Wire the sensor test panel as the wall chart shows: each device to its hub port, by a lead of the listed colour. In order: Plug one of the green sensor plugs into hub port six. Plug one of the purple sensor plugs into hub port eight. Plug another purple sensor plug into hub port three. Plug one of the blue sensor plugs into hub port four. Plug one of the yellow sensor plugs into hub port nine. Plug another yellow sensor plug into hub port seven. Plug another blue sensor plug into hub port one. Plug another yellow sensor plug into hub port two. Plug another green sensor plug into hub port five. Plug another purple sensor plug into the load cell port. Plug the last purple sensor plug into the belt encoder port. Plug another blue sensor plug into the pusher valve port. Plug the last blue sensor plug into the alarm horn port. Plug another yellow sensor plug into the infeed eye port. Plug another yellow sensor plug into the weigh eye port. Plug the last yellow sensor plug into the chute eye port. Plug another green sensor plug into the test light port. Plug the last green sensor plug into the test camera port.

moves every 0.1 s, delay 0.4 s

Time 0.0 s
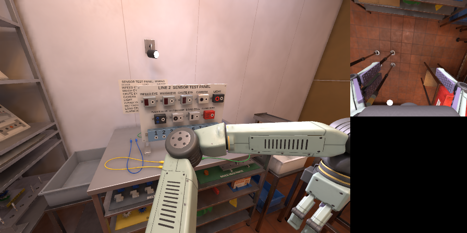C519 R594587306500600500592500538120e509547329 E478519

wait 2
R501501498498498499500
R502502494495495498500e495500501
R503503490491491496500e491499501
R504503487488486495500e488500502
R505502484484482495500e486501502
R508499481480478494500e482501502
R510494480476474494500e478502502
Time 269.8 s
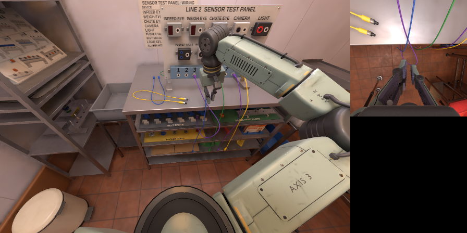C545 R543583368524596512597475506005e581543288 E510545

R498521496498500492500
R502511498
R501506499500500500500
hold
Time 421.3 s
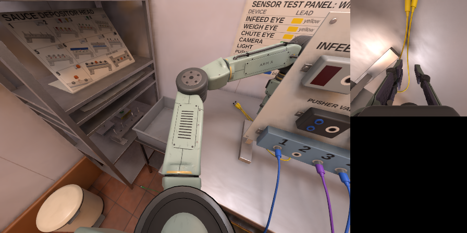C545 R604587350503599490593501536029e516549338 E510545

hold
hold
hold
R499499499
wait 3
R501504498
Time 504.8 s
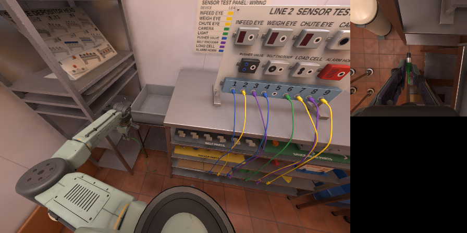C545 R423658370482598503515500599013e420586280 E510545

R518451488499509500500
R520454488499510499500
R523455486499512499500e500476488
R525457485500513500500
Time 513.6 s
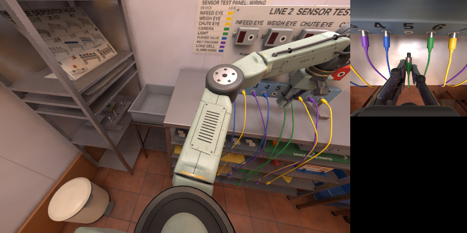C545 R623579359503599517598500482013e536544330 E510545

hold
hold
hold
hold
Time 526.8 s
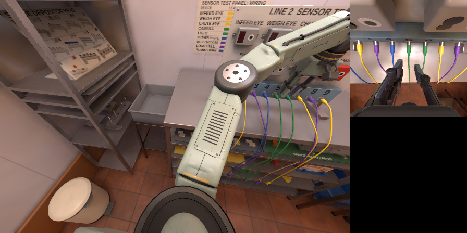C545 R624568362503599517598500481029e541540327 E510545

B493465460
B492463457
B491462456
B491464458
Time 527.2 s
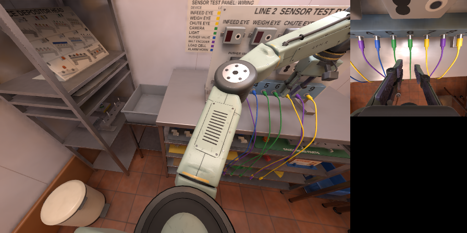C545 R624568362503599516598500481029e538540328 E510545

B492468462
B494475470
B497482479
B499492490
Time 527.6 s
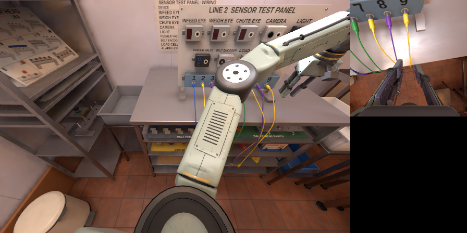C545 R624568362503599516598500481029e541540327 E510545

hold
hold
hold
hold
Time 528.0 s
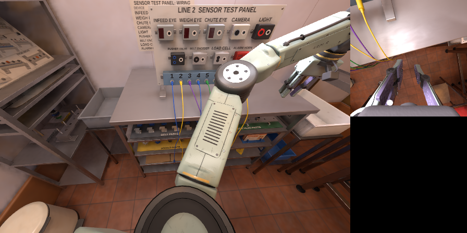C545 R623568362503599517598500481029e541540327 E510545

hold
hold
R495509495501505501511
R489520490503511502500
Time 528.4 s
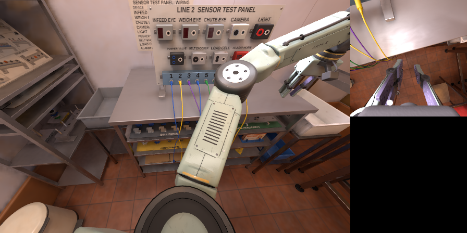C545 R624568362503599517598500481029e541540327 E510545

R480535485505520504500
R474546480506526506500e457514520
R470552479506530507500e457516518
R470553481506530508500e461517515
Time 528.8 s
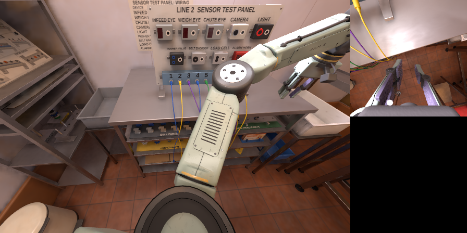C545 R622570361503598518597501477033e540540327 E510545

R470554485506530510500e467518512
R470556487507530512500e472517509
R470556489507529513500e477516507
R470555491507527514500e481513505
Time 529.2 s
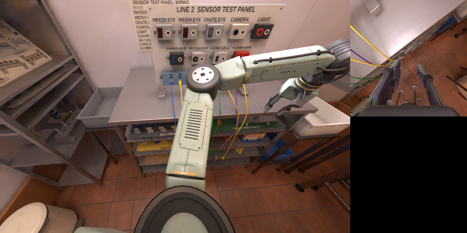C545 R610591352503596527579514440040e519547337 E510545

R470557493507526515500e487513504
R472556496507524516500e494512503
R472557497507522518500e501512503
R473556498506520519500e507513503
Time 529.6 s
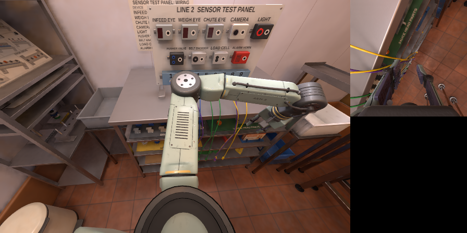C545 R599612348500593536549531418040e511552339 E510545

R474556498506519520500e515513502
R473557498506517521500
R474557499505515522500
R474558499505514523500e530526500
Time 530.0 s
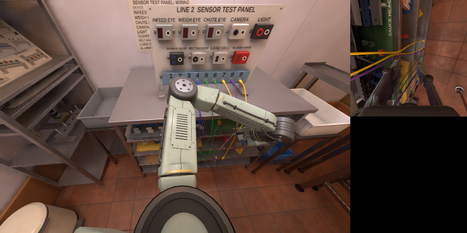C545 R588635346492588547510547412040e508557341 E510545

R474558499505512525500e538529497
R474557499504510526500e540536494
R474557498503508527500
R474558498503506528500
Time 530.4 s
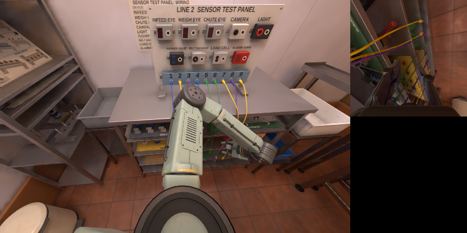C545 R575662346477578558469551419040e519568341 E510545

R475557496503504529500e540554480
R475555495502503529500e537557474
R476552494501502530500e533559468
R478547493500500528500e526559465
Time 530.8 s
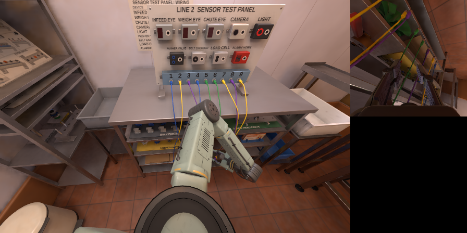C545 R565683345460564565445540427040e531580339 E510545

R483536494500499522500
R488524495500499515500
R494511497500499507500
R497506498499499503500
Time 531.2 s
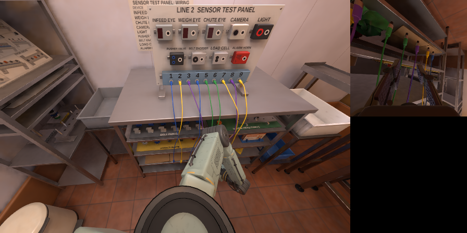C545 R555706344440540569430514430040e546604329 E510545

hold
hold
R501501500500500500500
hold
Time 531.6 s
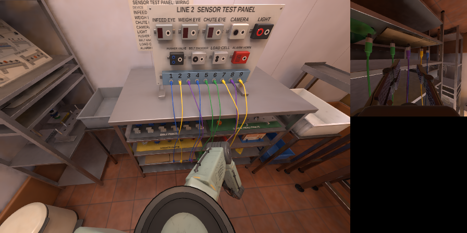C545 R551714342432528568430501429040e551619319 E510545

hold
hold
hold
hold
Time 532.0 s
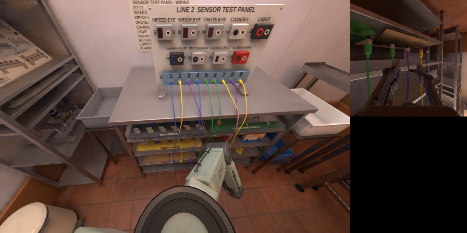C545 R551715342431527567430500429040e551620318 E510545

R499500500
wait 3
R497502504501500499484e494503502
R493505507e489505503
R487508512502500498500e484508505
R484510516502501498500e481509506
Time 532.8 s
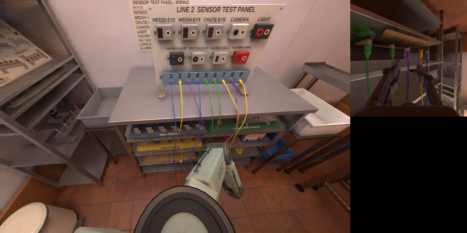C545 R551715342431528567430500429040e551620318 E510545

R484510517502501498500e481508506
R485508515e483507505
R486506514e484505504
R488505513e486504504
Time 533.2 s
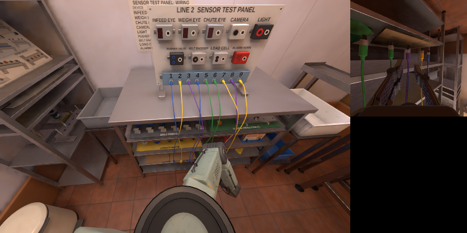C545 R547717346432527568430503429024e547622320 E510545

R491504509e489503503
R494503505
R497501503
hold
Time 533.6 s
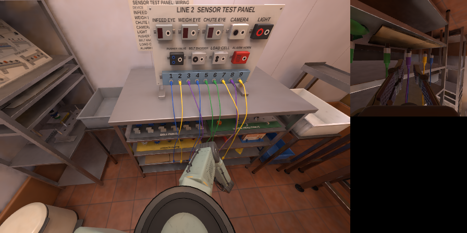C545 R541721352433527569430504429024e540625322 E510545

R500500501
hold
hold
hold
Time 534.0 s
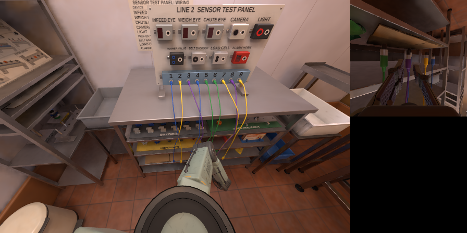C545 R539721354433528569429504429024e537626322 E510545

R498502502500499499500
R496504504500499499476
R497504504
hold
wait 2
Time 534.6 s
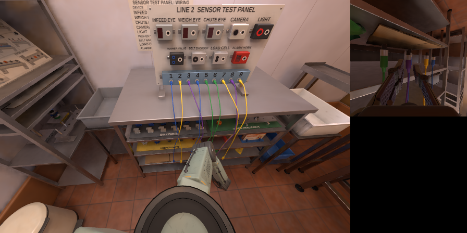C545 R538722355432528568430505429024e537626323 E510545

hold
hold
hold
hold
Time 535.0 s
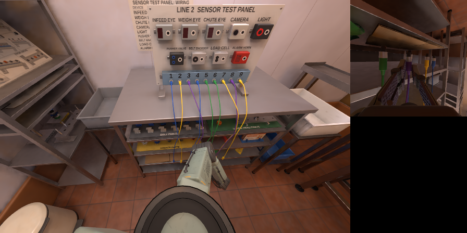C545 R538723356432528568430505429014e536626322 E510545

hold
R503493492498500500500
R507484483495500499500
R512469475493499497500
R515458472492498495500
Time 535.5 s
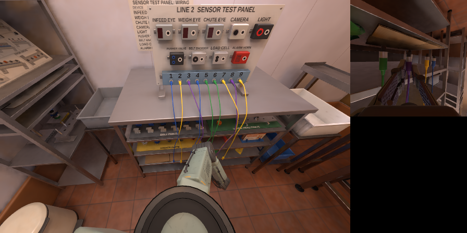C545 R538723356432528568430505429013e536626322 E510545

R517449473492498494500
R515446477494498494500
R515443482495497493500e490459518
R515442485496497493500e500448515
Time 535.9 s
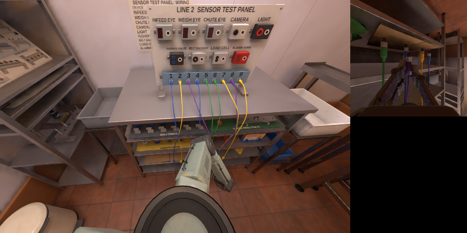C545 R541714348434536566430502428013e535620327 E510545

R515441488497496492500e509437511
R514441490498496492500e510434506
R513440492498495491500
R513441494498495490500e495436500
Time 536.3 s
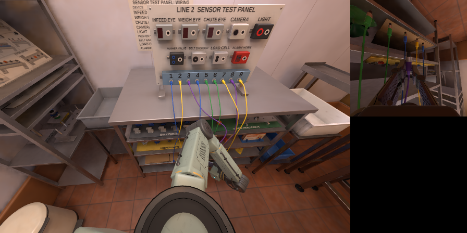C545 R548691339437549560432503427013e529604336 E510545

R512441497499495490500e496432495
R514437499500494489500e488436493
R512439500500493489500e476450495
R511441502500493489500e472457494
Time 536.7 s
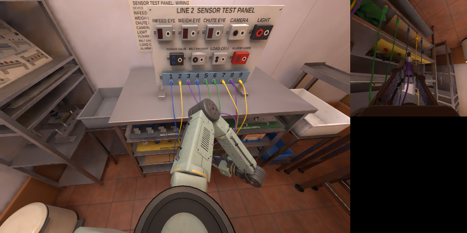C545 R553668335441559556436509423013e531579340 E510545

R512440505500492488500e468466494
R511440506501491487500
R510439509502490487500
R510438511502490486500
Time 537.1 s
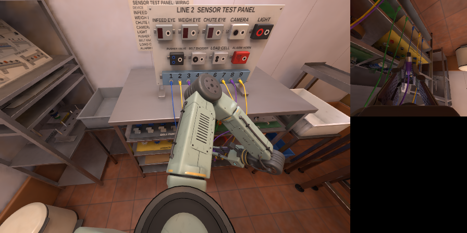C545 R559642334447568551444518419013e525554338 E510545

R510439514502489485500e470484493
R509441516502488485500e472492496
R508442519502486484500e476490494
R507441521503484483500e479485490
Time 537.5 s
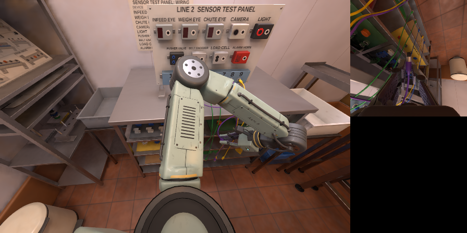C545 R563617337455576546459528413013e512540334 E510545

R506443524503482483500e482485489
R505445528503481482500e485487490
R504446532503478480500
R503450534503477479500e491503501
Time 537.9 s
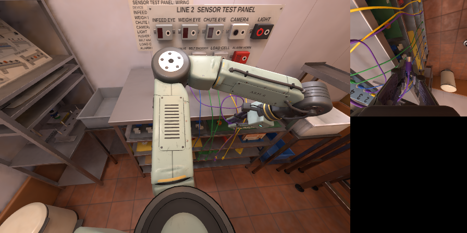C545 R567593343465584541482537409013e500534331 E510545

R501456537503475479500e494508504
R499464539502474480500e495504501
R497470540502473480500
R496475538502473480500
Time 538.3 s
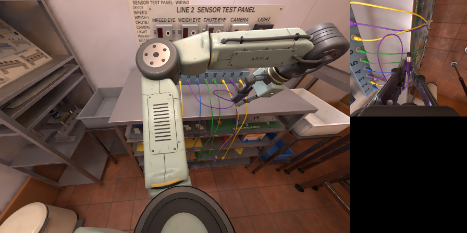C545 R569570355478591536519540411013e493529328 E510545

R495482538501472480500
R494488537500472481500
R493494534499473482500e494505502
R493497532499473482500e493506502
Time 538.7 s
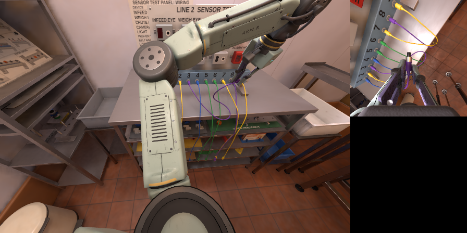C545 R568556370492594533560531426013e492530328 E510545

R493501528498473482500e491508503
R494503524497474482500e490510504
R496503515496476483500e489509503
R498501509495478484500e489508501
